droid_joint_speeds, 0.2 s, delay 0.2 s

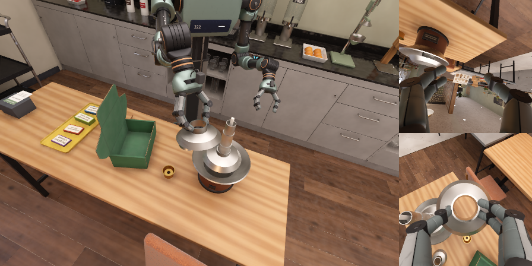R joints 59 9 68 16 -89 69, 774 -286 434, 62 12 -78, 30 -95 9, 43, tips 0 -31 145, 12 30 146, -12 27 146. L joints -4 4 118 24 -63 -103, 556 172 237, 75 -33 -57, 32 94 -13, 70, tips 0 44 145, 12 -43 147, -12 -43 147. Torso joints 802. Base. Camera 1150 -442 814, -64 28 -72, 32 94 9

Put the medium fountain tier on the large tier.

[0.05, -0.44, 0.03, -0.32, -0.43, -0.08, 0.78, 0.000, 0.000, 0.000, 0.000, 0.000, 0.000, 0.000, 0.000, 0.000, 0.00, 0.00, 0.00, 0.00, 0.00, 0.00, 0.44, 0.000, 0.000, 0.000, 0.000, 0.000, 0.000, 0.000, 0.000, 0.000, 0.000, 0.000, 0.000, 0.00]
